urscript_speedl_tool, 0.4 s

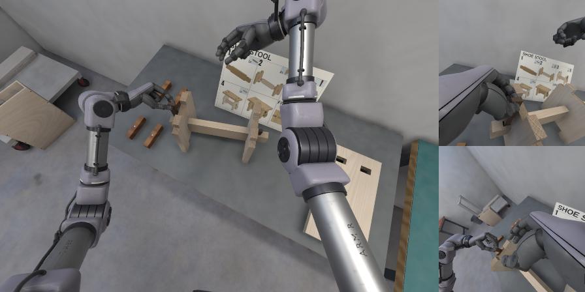R 16 389 426, -72 45 -54, -39 39 84, 36, tips 15 21 125, 23 72 126, 5 73 126, -11 40 66, -27 38 59. L -177 546 372, 77 62 -14, -19 2 -98, 6, tips 15 -35 124, 21 -56 125, 5 -55 125, -12 -43 55, -28 -40 51. Base. Camera 781, 0 93 36, 100 0 0

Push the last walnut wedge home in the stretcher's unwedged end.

speedl(in_tool([0.000, 0.000, 0.000, 0.00, 0.00, 0.00]), a=5) # right
rq_move(159) # right
set_thumb([0.000, 0.000, 0.000]) # right
set_index([0.000, 0.000, 0.000]) # right
set_middle([0.000, 0.000, 0.000]) # right
set_ring([0.000, 0.000, 0.000]) # right
set_little([0.000, 0.000, 0.000]) # right
speedl(in_tool([-0.025, -0.001, 0.024, 0.01, 0.00, 0.04]), a=5) # left
rq_move(255) # left
set_thumb([0.000, 0.000, 0.000]) # left
set_index([0.000, 0.000, 0.000]) # left
set_middle([0.000, 0.000, 0.000]) # left
set_ring([0.000, 0.000, 0.000]) # left
set_little([0.000, 0.000, 0.000]) # left
set_base([0.000, 0.000, 0.000])
